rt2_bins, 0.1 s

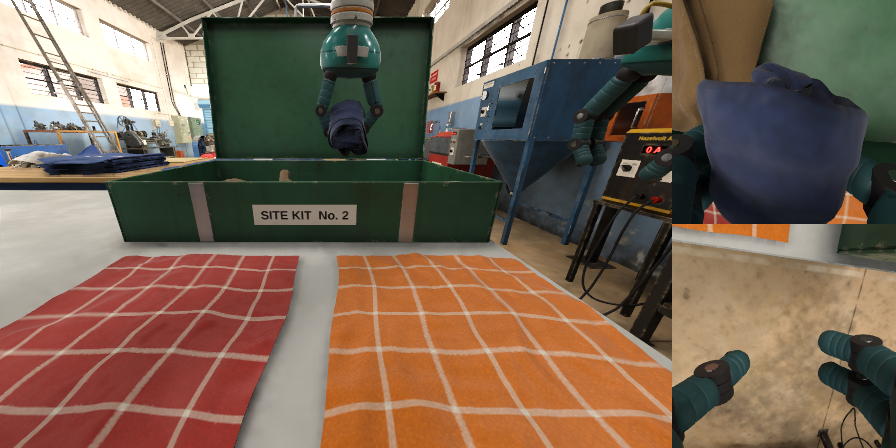R 480 -339 146, 18 0 -98, 97 18 18, 44, tips 0 -31 146, 12 30 146, -12 30 147. L 629 -20 173, 14 1 -99, 1 -100 -1, 17, tips 0 17 146, 12 -17 147, -12 -17 147. Base. Head 0 20. Camera 186 0 171, 94 0 -34, 0 -100 0

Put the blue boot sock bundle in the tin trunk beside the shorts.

0 128 128 128 128 128 128 166 128 128 128 128 128 128 128 128 128 131 124 121 128 128 128 226 128 128 128 128 128 128 128 128 128 128 128 128 128 128
